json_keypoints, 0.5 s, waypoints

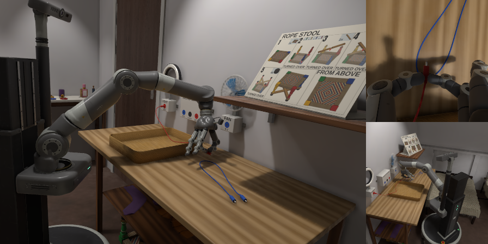R 716 143 52, 9 -36 -93, -79 -59 15, 5, tips 0 -17 158, 30 106 172, 0 11 160, -30 99 175. Base. Camera 569 -978 439, 2 98 -22, 100 0 8
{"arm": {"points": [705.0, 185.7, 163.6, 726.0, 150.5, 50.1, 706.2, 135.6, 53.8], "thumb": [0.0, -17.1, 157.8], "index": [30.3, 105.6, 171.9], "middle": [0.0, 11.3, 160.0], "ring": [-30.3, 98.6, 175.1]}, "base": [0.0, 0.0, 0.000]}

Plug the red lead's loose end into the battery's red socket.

{"arm": {"points": [624.6, 222.0, 210.6, 655.5, 193.8, 97.6, 646.3, 176.4, 101.2], "thumb": [0.0, 0.2, 146.9], "index": [30.3, 108.2, 170.1], "middle": [0.0, -14.6, 142.2], "ring": [-30.3, 94.3, 176.3]}, "base": [0.3, 0.0, 0.000]}
